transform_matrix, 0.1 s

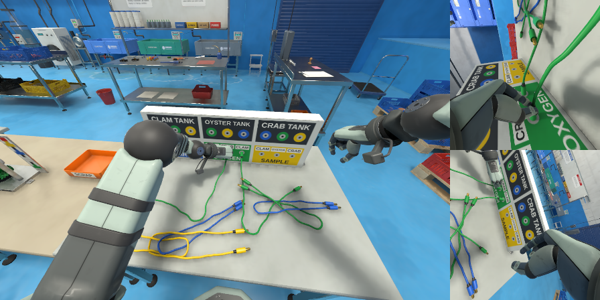R 474 -276 1078, 9 -18 -98, 91 42 0, 10, tips 13 23 105, 13 56 105, 5 37 63, -8 34 55. L 644 58 883, 70 -5 -71, -2 100 -9, 0, tips 16 -29 105, 15 -43 106, 6 -38 52, -9 -36 47. Base. Head 7 41. Camera 129 8 1370, 75 9 -66, 12 -99 0
right matrix: -0.415 0.906 0.086 0.474 0.887 0.423 -0.185 -0.276 -0.204 -0.001 -0.979 1.078; gripper: 0.010; thumb: 0.013 0.023 0.105; index: 0.013 0.056 0.105; middle: 0.005 0.037 0.063; ring: -0.008 0.034 0.055
left matrix: -0.712 -0.021 0.702 0.644 -0.075 0.996 -0.046 0.058 -0.698 -0.086 -0.711 0.883; gripper: 0.000; thumb: 0.016 -0.029 0.105; index: 0.015 -0.043 0.106; middle: 0.006 -0.038 0.052; ring: -0.009 -0.036 0.047
base: 0.000 0.000 0.000
head: 0.116 0.723

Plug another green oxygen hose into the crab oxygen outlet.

right matrix: -0.415 0.906 0.081 0.477 0.887 0.423 -0.185 -0.276 -0.202 -0.005 -0.979 1.076; index: 0.013 0.055 0.106; middle: 0.005 0.036 0.063; ring: -0.008 0.034 0.056
left matrix: -0.695 -0.032 0.718 0.652 -0.080 0.996 -0.033 0.061 -0.715 -0.080 -0.695 0.882; thumb: 0.019 -0.069 0.082; index: 0.023 -0.006 0.080; ring: -0.008 -0.036 0.047
